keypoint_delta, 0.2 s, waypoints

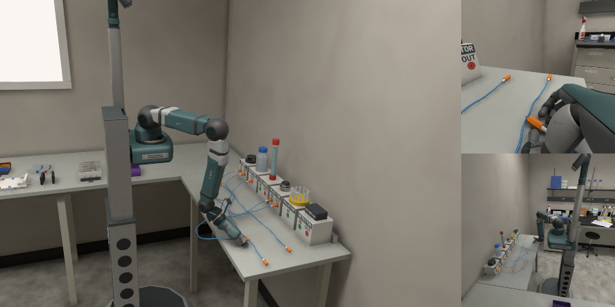R 104 900 1367, 62 75 23, 35 -1 -94, 15, tips 18 26 106, 17 67 107, 6 44 74. Camera 897, 1 34 94, 100 -4 0

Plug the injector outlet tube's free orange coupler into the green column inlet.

R499504500502500495498501505t500504501i500496501m500500501
